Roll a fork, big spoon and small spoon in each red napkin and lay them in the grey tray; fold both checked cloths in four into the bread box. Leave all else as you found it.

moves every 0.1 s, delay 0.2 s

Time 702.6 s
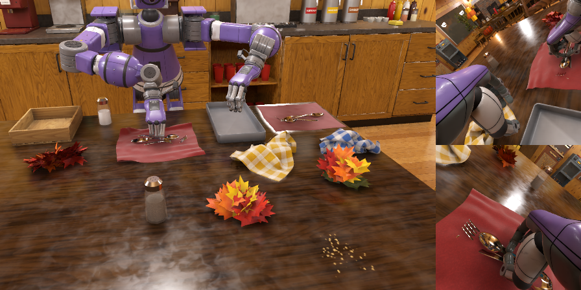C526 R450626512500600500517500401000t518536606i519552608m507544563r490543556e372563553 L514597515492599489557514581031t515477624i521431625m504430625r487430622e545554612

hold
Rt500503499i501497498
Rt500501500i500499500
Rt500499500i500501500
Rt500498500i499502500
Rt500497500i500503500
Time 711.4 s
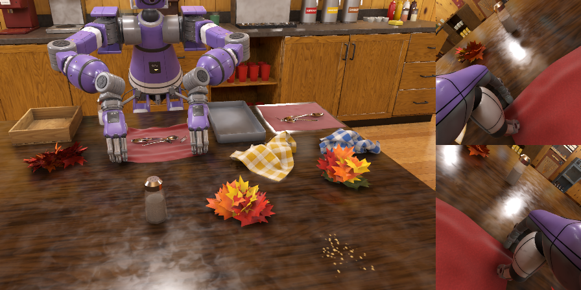C526 R425624481500600499523499403031t515524624i521569625m504570625r488571622e362563554 L480624494500600500488500599031t515477624i521431625m504430625r487430622e518561581

L500501500
R500501500
R500503500 L500502500
R500504500 L500503500
L500503500
R500502500 L500502500
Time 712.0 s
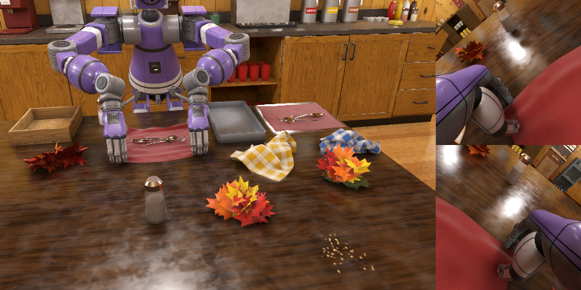C526 R425625481500600499523499403031t515524624i521569625m504570625r488571622e362563554 L480625494500600500488500599031t515477624i521431625m504430625r487430622e518561581

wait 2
Li500499500
L500501500t500500501
L500502500r500502500
Lt501495500i500502500m500501500r500505500
Lt501491498i500505499m500503499r500506500
Lt501493499
Lt500497499i500502500m500502500r500503500
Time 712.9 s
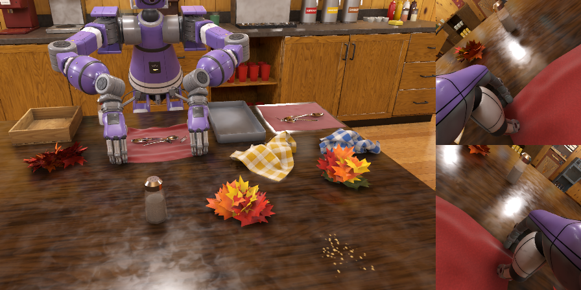C526 R424626481500600499523499403031t515524624i521569625m504570625r488571622e363564554 L480626494500600500488500599031t515476624i521430625m504430625r487432622e518562580

R500501500 Lt500501501
Lt500502501i500499501
Rt500499501 L500502500r500501500
R500502500 L500503500m500501500r500502500
R500503500 L500504500i501500500
R500504500
Rt500503500i500499500m500499500r500495500
Rt501508498i500496499m500498499r500493500 L500505500t500503500i500499500m500499500r500497500
Rt501514497i500493499m500496499 Lt500502501m500500501r500495500
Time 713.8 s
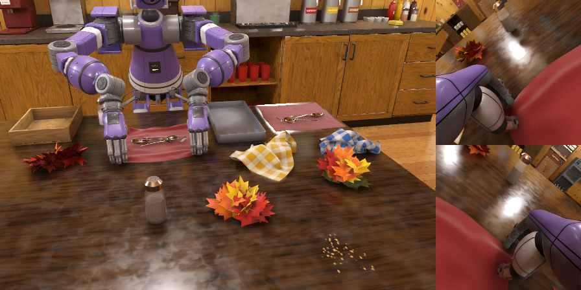C526 R425625481500600499523499403030t515525625i521569625m504570625r488571622e363564554 L480626494500600499488501599021t515471624i521435625m504434625r487439622e518562580

Rt502519494i500490497m500495498 Lr500495500
Rt502517495i500491498m500495499 Lt500499500r500501500
R500503499t501512496i500493498m500496499r500498500 Lt501491498i499504499m500503499r500504500
Rt500505499m500497500 Lt501486496i499508498m500504498r500505500
R500503500t500502500i500497500r500497500 L501504501i500507499
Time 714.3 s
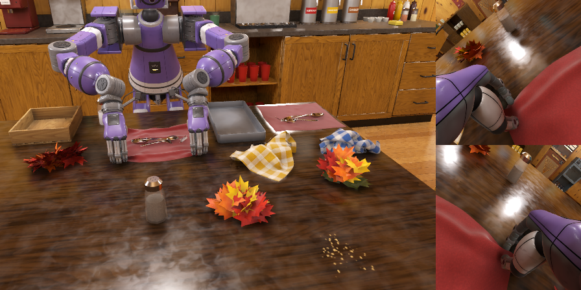C526 R424626482500600499523499403004t516543620i521559623m504565623r488564622e363564554 L480626493500600500488500599022t515471624i521434625m504434626r487434622e517562580

Rt499498501i500499500r500497500 Lt500493498
R500504500t499496502i500501501m500500501 L500503500t499506502i500497501m500499501r500501500
Rt499495502r500498500 L500504500r500502500
Rt499494502i500503501 L500505500t499507503i500496502
Rm500501501r500499500 Lt500505502i500496502
